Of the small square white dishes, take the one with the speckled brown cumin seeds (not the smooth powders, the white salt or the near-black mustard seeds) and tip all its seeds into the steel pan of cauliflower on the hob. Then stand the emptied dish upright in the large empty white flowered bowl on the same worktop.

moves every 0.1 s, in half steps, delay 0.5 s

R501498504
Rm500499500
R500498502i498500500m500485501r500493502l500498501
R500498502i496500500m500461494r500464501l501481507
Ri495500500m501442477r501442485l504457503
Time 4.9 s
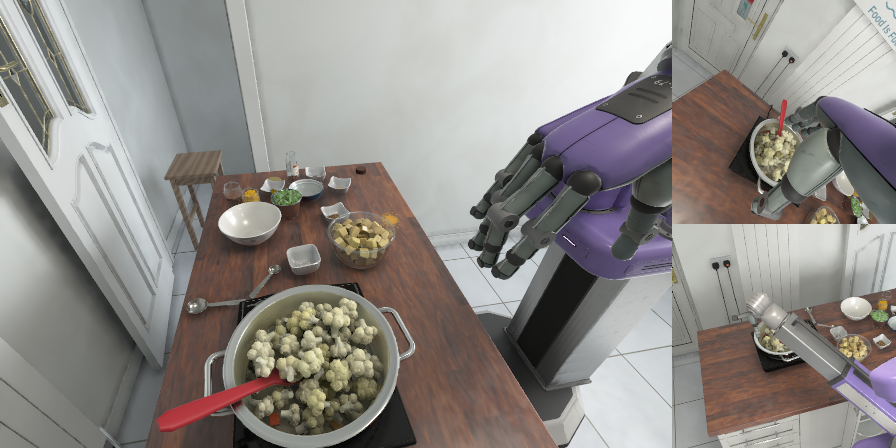C537 R544545298500600500401500484093t515490622i521603619m504605623r487605619l472601598e584507325

Rm502448466r503438464l509439482
Rm502470470r504461461l509451468
Ri499500500m501489483r503483471
Rm501497493r501496487l503492484
Rl502498494
R499500511r500500498
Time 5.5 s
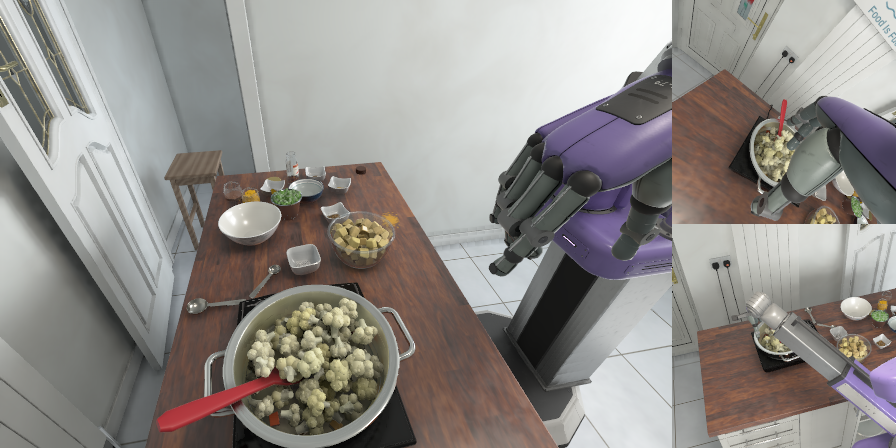C537 R544545298500600500401500484075t515490622i517603619m505556612r487559615l474571605e584507325

R495502522l501500498
R490508542502498501500
R482514562504496501500
R476520584504496501500
R472526602506496500500
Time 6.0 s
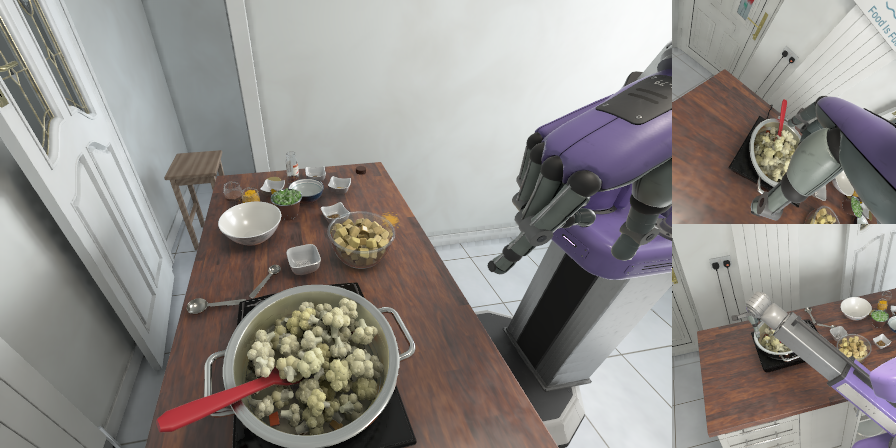C537 R544545298500600500401500484065t515490622i516603619m506537587r491532579l481532572e584507325

R470530611506496500500
R470532611507496502500
R470532611509494502500
R469532609509494502500
R467534609507496502500
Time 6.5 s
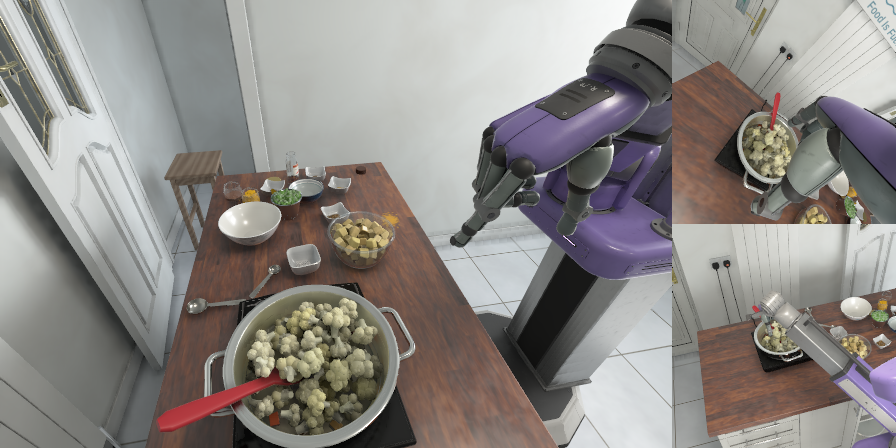C537 R540549313500600502402500481065t515490622i516603619m506537587r491532579l481532571e581510335

R468536611507496502500
R470538611509496502500
R471538608509496502500
R471538608507496502500
R471540606507494502500
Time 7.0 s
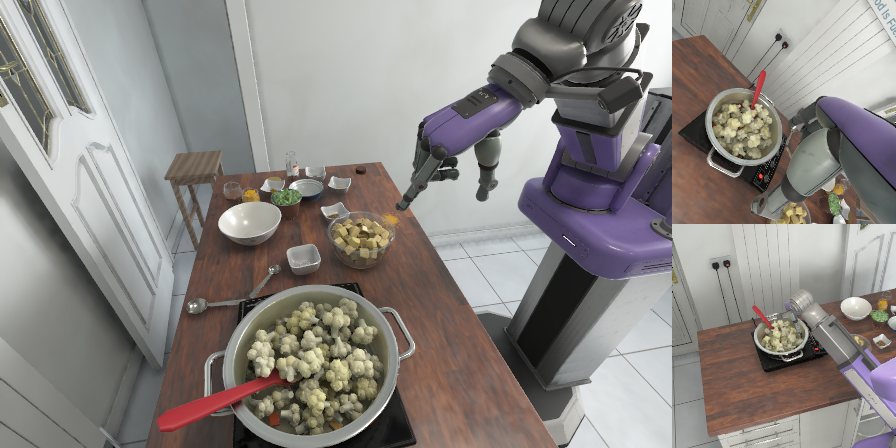C537 R532557340498600508403500476065t515490622i516603619m506537587r491532579l481532571e576519358

R471542606507494502500
R471542606507496502500
R471542606507496502500
R471546606509496502500
R470548604509496504500
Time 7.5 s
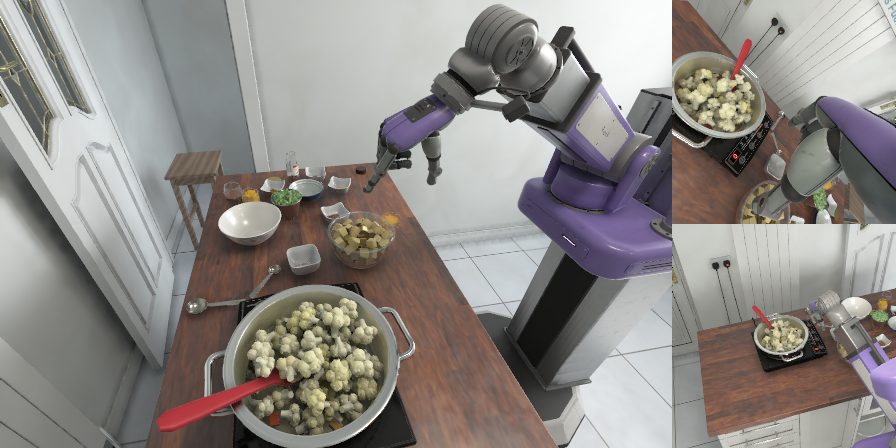C537 R524568368496599514404500472065t515490622i516603619m506537587r491532579l481532571e571528381

R470550602507496504500
R472550602507496502500
R472552602507494502500
R474556601507494502500
R473558599507496504500
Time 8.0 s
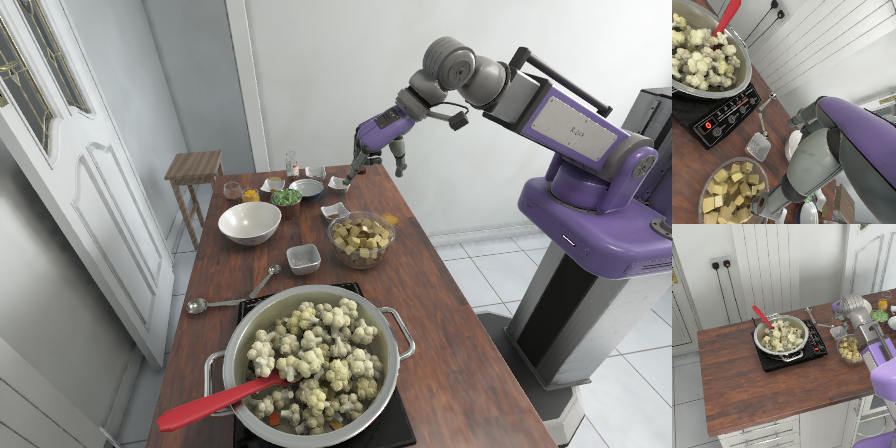C537 R516579395494598519405500468065t515490622i516603619m506537587r491532579l481532571e567538402

R473560597507496504500
R474564595507496504500
R475568591507496502500
R477572588507494502500
R478576584507496502500
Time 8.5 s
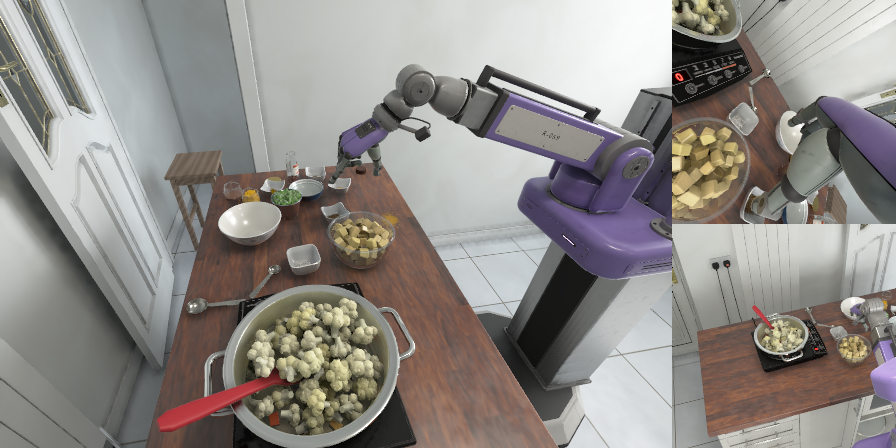C537 R508593420491597524407500463065t515490622i516603619m506537587r491532579l481532571e562550422

R480582577505498503500
R483584564505498503500
R486580551502498501500
R490570533
R495558520
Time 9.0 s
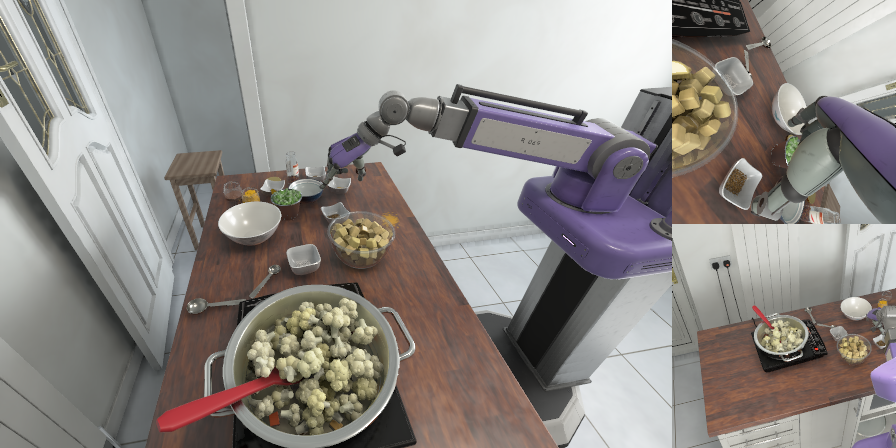C537 R501611444487595529409500459065t515490622i516603619m506537587r491532579l481532571e557565440

R500544508
R501528504
R500514502
hold
hold
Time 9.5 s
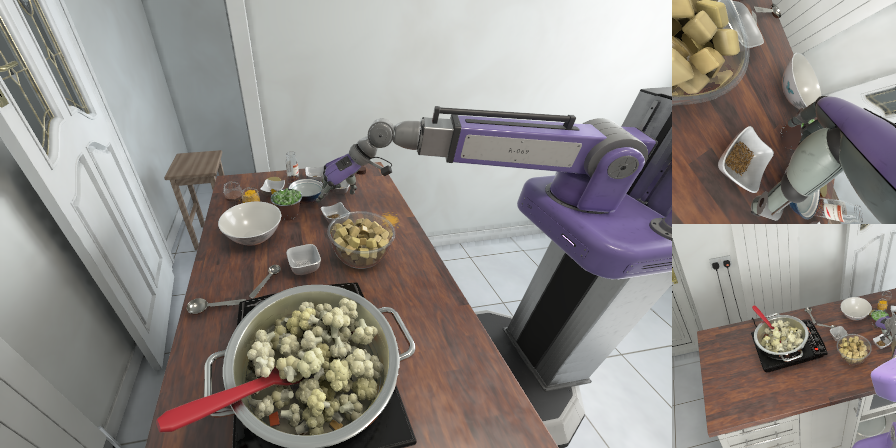C537 R497631458486594531409500458065t515490622i516603619m506537587r491532579l481532571e553581452

hold
hold
hold
hold
R502498501
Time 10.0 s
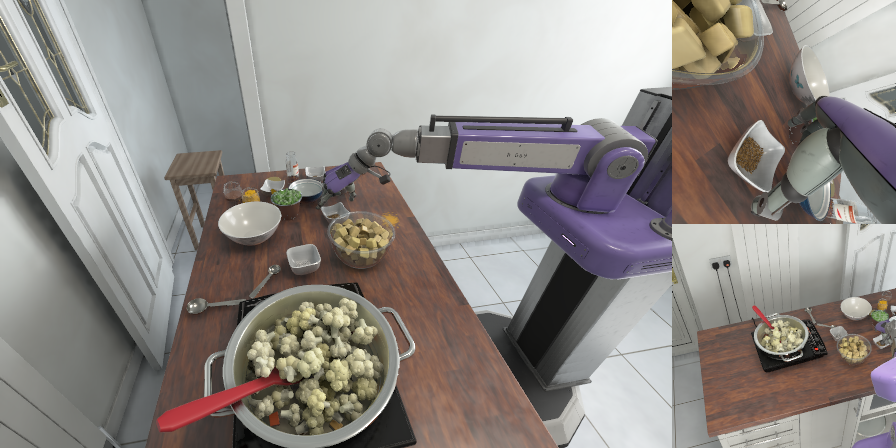C537 R497636458486594531409500458065t515490622i516603619m506537587r491532579l481532571e552587453

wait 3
R502506500
R501516498
R500528498
R500534498t500502500i500499500
R500532500t500504501i500497501r500499499
R502526500t500510502i500492503m500499497r500499496l501500497
R500518500t500502500i500499501m499500500r500500499l501500500
R502510500t500501500i499500500
R500504500t500509500i500492502m500499499r500499499l501500500
